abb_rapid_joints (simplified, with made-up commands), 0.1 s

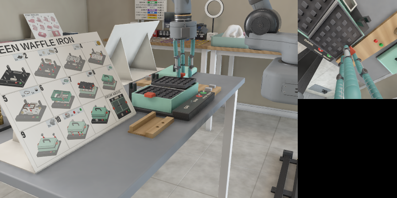R joints 23 -24 17 125 -14 46 -100, 481 -65 93, -4 -3 -100, 100 0 -4, 35. Torso joints 711. Base. Camera 43 1014 355, 46 -83 -31, -88 -48 0
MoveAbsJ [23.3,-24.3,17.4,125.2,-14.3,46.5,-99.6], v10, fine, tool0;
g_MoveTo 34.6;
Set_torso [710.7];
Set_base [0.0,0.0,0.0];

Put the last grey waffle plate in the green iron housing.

MoveAbsJ [24.9,-24.9,17.0,128.2,-10.3,41.0,-101.0], v150, fine, tool0;
g_MoveTo 21.8;
Set_base [0.0,-0.2,0.0];
